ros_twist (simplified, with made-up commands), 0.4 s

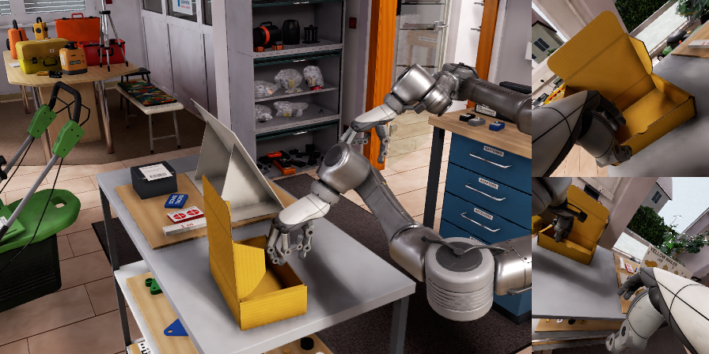R 578 -236 204, 6 1 -100, 99 14 6, 74, tips 11 6 134, 26 97 136, 7 96 135, -11 43 71. L 746 95 99, 4 2 -100, -88 -48 -4, 37, tips 14 -24 134, 25 -78 135, 7 -77 136, -11 -43 71. Base. Camera 664 1046 692, 13 -91 -39, -99 -13 -2

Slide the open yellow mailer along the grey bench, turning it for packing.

right_twist: {linear: {x: 0.000, y: 0.001, z: 0.000}, angular: {x: 0.00, y: 0.00, z: 0.00}}
right_gripper: {position: 0.075}
right_thumb: {thumb_x: 0.000, thumb_y: 0.000, thumb_z: 0.000}
right_index: {index_x: 0.000, index_y: 0.000, index_z: 0.000}
right_middle: {middle_x: 0.000, middle_y: 0.000, middle_z: 0.000}
right_ring: {ring_x: 0.000, ring_y: 0.000, ring_z: 0.000}
left_twist: {linear: {x: -0.007, y: 0.001, z: 0.001}, angular: {x: 0.00, y: 0.00, z: 0.00}}
left_gripper: {position: 0.037}
left_thumb: {thumb_x: 0.000, thumb_y: 0.000, thumb_z: 0.000}
left_index: {index_x: 0.000, index_y: 0.000, index_z: 0.000}
left_middle: {middle_x: 0.000, middle_y: 0.000, middle_z: 0.000}
left_ring: {ring_x: 0.000, ring_y: 0.000, ring_z: 0.000}
cmd_vel: {linear: {x: 0.000, y: 0.000}, angular: {z: 0.000}}
